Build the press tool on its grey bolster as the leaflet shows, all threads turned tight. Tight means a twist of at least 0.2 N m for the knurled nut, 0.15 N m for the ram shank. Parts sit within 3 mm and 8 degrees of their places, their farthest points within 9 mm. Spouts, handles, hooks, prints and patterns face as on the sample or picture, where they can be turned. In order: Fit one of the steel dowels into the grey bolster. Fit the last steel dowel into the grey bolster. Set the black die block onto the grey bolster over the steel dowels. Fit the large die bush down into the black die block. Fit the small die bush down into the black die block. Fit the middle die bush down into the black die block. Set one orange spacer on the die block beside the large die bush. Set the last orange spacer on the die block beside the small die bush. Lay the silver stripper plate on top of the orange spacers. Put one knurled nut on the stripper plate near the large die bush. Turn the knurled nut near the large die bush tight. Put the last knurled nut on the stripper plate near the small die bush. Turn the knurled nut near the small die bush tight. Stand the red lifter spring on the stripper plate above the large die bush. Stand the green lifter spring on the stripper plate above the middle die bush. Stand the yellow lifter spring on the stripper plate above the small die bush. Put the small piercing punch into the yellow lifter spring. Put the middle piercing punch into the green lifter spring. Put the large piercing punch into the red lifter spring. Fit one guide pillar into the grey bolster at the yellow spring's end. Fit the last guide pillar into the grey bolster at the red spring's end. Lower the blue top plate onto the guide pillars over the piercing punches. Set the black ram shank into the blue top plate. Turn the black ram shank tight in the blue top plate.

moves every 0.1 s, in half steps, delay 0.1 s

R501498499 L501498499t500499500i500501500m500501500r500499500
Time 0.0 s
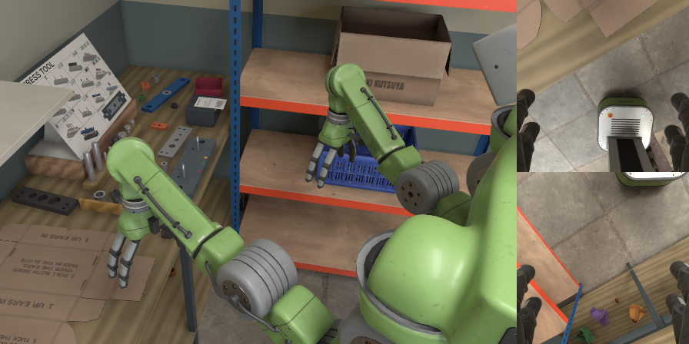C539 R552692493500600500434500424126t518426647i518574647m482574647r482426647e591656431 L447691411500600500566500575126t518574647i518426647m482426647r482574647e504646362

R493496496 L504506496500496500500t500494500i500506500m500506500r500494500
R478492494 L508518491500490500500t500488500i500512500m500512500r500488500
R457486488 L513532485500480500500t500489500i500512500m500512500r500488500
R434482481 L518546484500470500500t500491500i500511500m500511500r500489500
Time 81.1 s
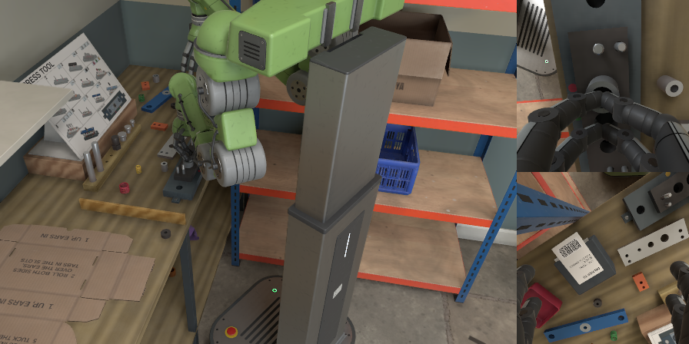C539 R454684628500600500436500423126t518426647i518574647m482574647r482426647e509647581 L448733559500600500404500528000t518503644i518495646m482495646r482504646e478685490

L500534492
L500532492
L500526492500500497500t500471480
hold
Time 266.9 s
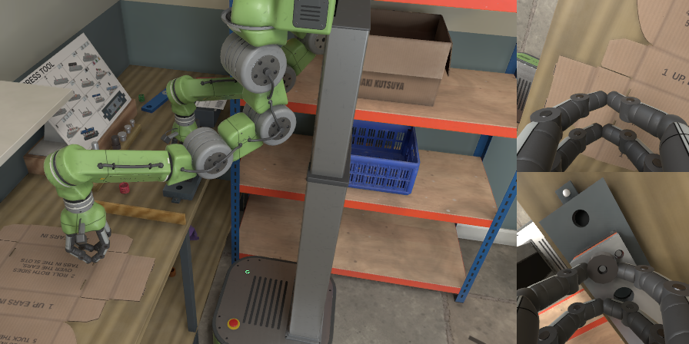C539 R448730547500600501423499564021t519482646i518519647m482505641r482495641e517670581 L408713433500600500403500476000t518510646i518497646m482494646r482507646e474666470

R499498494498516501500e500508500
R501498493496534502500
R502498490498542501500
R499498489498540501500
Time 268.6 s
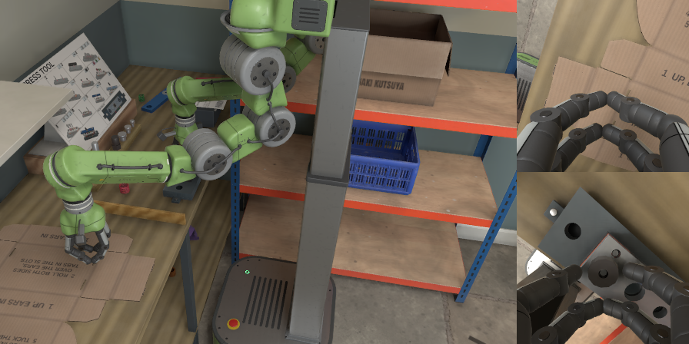C539 R449730545499600499447500585037t518474646i518527646m482505641r482495641e517669582 L408713432500600500403500476000t518510646i518497646m482494646r482507646e474666470

hold
hold
hold
R504486503
R504474503
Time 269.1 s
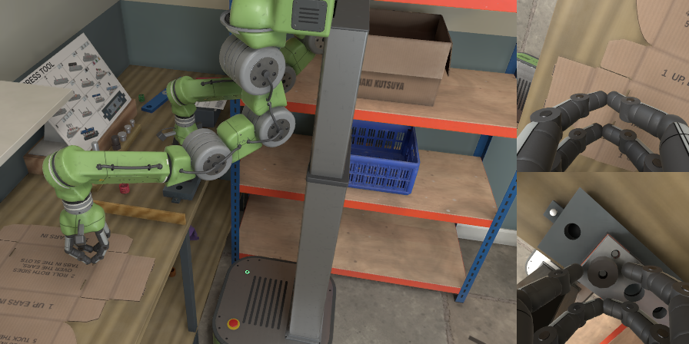C539 R449730545500600499447500585036t518474647i518526646m482505641r482495641e517669582 L408713432500600500403500476000t518510646i518497646m482494646r482507646e474666470

R503470501
R503474501
R501482502
hold
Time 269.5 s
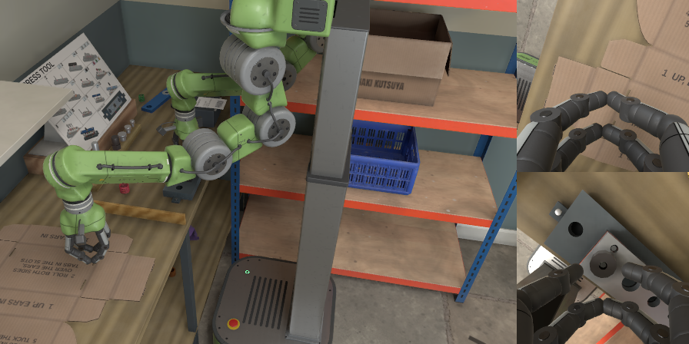C539 R449724546499600499447500585036t518474647i518526646m482505641r482495641e517667582 L408713432500600500403500476000t518510646i518497646m482494646r482507646e474666470

hold
R503500501
hold
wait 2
R500484504t500498500i500502500m500524505r500476505
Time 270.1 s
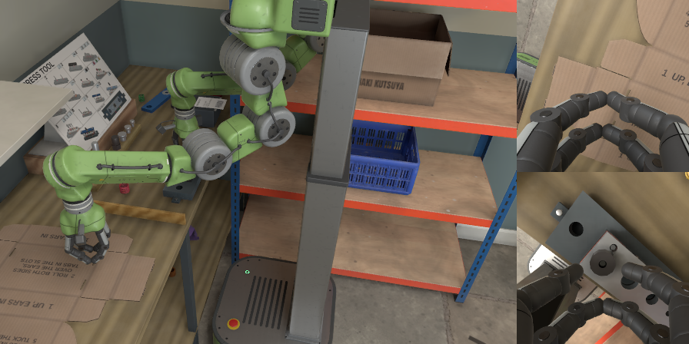C539 R449724546500600499447500585036t518474647i518526646m482505641r482495641e517667582 L408713432500600500403500476000t518510646i518497646m482494646r482507646e474666470

R500470513502498499500t500495500i500505500m500527505r500473505
R493464539504490500500m500525505r500475505
R485470570506484499500
R480484590508480498500
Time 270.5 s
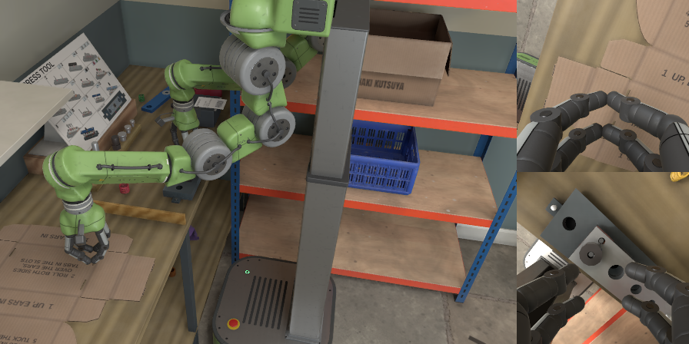C539 R447718551499600501443499582045t518470647i518530646m482529646r482471646e517665582 L408713432500600500403500476000t518510646i518497646m482494646r482507646e474666470

R479500602513478498500
R476508605513478498500m500500501r500500501
R476508605513478498500m500499500r500501500
R477508607514476497500m500499500r500501500
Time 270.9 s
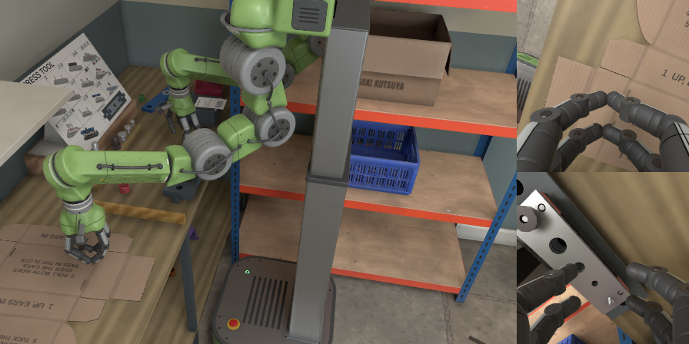C539 R441718575501600509429494571046t518469647i518531646m482531647r482469647e516667581 L408713432500600500403500476000t518510646i518497646m482494646r482507646e474666470

R476508605514476497500
R476508605512476497500
R474508606512476497500
R474508606513478496500
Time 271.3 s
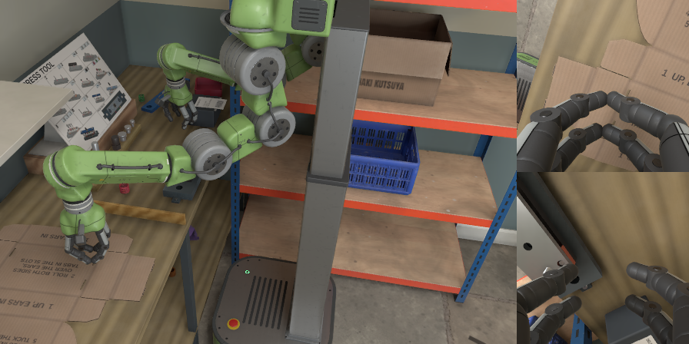C539 R436720598501598517418491556046t518469647i518531646m482531647r482469647e511670582 L408713432500600500403500476000t518510646i518497646m482494646r482507646e474666470

R476508605513478496500
R476508605513476496500
R476508605513476494500
R473506604513478494500
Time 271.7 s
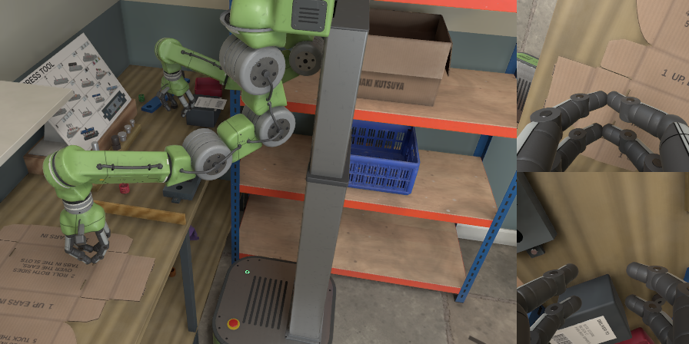C539 R431722618502597525410491543046t518469647i518531646m482531647r482469647e505673584 L408713432500600500403500476000t518510646i518497646m482494646r482507646e474666470

R473506604513478494500
R474508606513478494500
R476508605513478494500
R475508604514476493500
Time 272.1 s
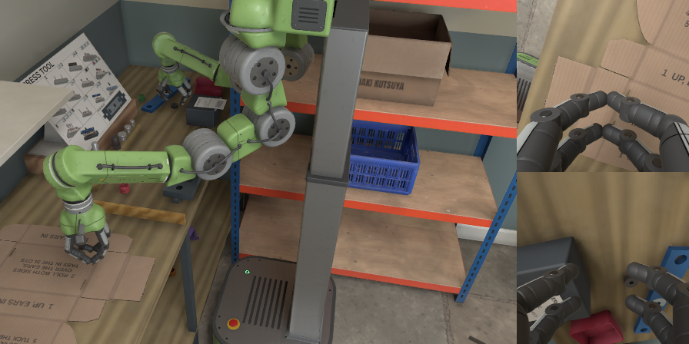C539 R425723640503595532404494528046t518469647i518531646m482531647r482469647e495675590 L408713432500600500403500476000t518510646i518497646m482494646r482507646e474666470

R474508602513476491500
R475516599512480492500
R479528588510482493500
R485546561507486496500
